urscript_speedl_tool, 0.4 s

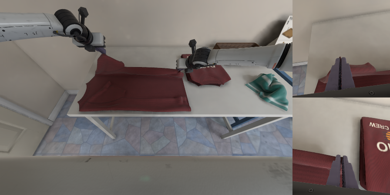R 229 427 539, 0 75 67, 100 0 0, 6. L -260 320 566, 0 74 67, 100 0 -1, 3. Base. Head 0 55. Camera 1314, 0 82 58, 100 0 0

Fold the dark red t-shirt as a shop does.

speedl(in_tool([0.043, 0.000, 0.039, 0.00, 0.00, 0.00]), a=5) # right
rq_move(241) # right
speedl(in_tool([0.043, -0.001, 0.040, 0.00, 0.00, 0.00]), a=5) # left
rq_move(255) # left
set_base([-0.061, 0.000, 0.000])
set_head([0.00, 0.00])
